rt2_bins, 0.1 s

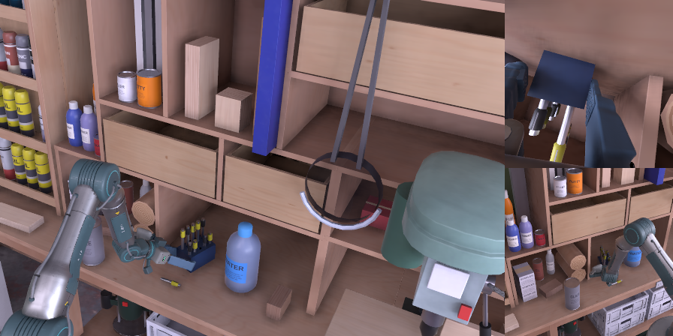R 467 501 41, 77 36 -54, -42 91 0, 87. Camera 184 -864 1204, 32 81 -49, 94 -33 8

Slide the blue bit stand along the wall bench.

0 128 128 128 128 128 128 0
